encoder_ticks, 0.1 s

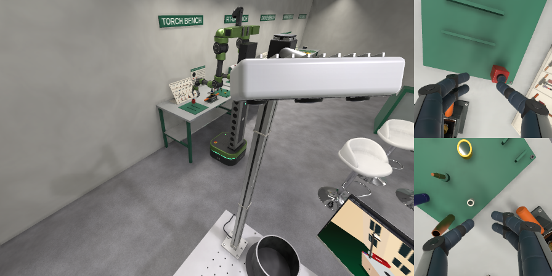R joints 10 -1 84 -24 -50 -140, 494 -327 885, -2 1 -100, -77 64 2, 30, tips 0 -24 145, 12 23 146, -12 23 146. L joints -11 -2 90 -15 -50 -156, 508 162 913, 0 -1 -100, 99 14 -1, 47, tips 0 32 146, 12 -32 146, -12 -31 146. Torso joints 824. Base. Camera -1060 1830 1866, 51 -63 -59, -77 -64 1
2160,2038,2999,1771,1475,459,30,0,-24,145,12,23,146,-12,23,146,1928,2023,3069,1877,1477,277,47,0,32,146,12,-32,146,-12,-31,146,824,0,0,2048

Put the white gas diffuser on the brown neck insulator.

2211,2082,2875,1769,1578,447,30,0,-24,145,12,23,146,-12,23,146,1928,2023,3069,1877,1477,277,47,0,32,145,12,-31,146,-12,-31,146,824,0,0,2048
